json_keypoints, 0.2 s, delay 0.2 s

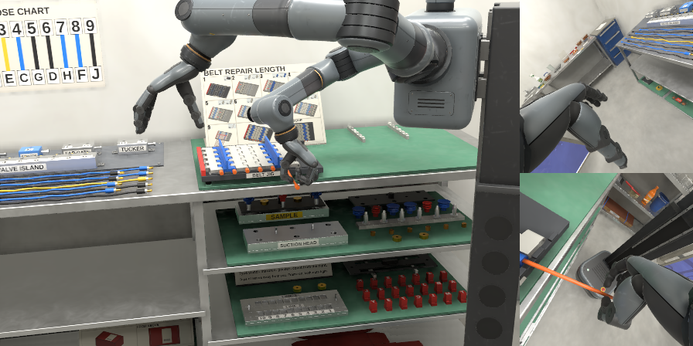R 409 -21 37, 26 9 -96, -92 -29 -27, 7, tips 17 30 108, 25 63 109, 6 44 75, -13 40 67. L 542 404 303, 0 0 -100, -92 -39 0, 96, tips 17 13 122, 29 -106 123, 6 -107 125, -18 -107 121. Base. Camera -86 1515 598, 35 -89 -31, -93 -35 -3
{"right": {"points": [377.8, -31.0, 152.0, 421.2, -16.6, 40.3, 396.5, -24.4, 32.9], "thumb": [17.2, 29.8, 107.6], "index": [25.4, 62.9, 108.9], "middle": [5.6, 43.6, 74.9], "ring": [-13.1, 40.3, 66.9]}, "left": {"points": [541.6, 404.3, 422.6, 488.3, 381.6, 302.5, 595.2, 426.6, 302.7], "thumb": [16.9, 12.6, 122.0], "index": [29.1, -106.0, 123.5], "middle": [5.6, -106.9, 124.6], "ring": [-18.0, -107.0, 121.0]}, "base": [0.0, 0.0, 0.000]}

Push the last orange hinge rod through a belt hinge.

{"right": {"points": [401.9, -91.2, 147.2, 445.3, -76.8, 35.4, 420.5, -84.7, 28.1], "thumb": [17.2, 30.0, 107.7], "middle": [5.6, 43.8, 74.7], "ring": [-13.3, 40.8, 66.6]}, "left": {"points": [541.5, 403.6, 422.8, 488.3, 381.1, 302.7, 595.2, 426.1, 302.9]}}
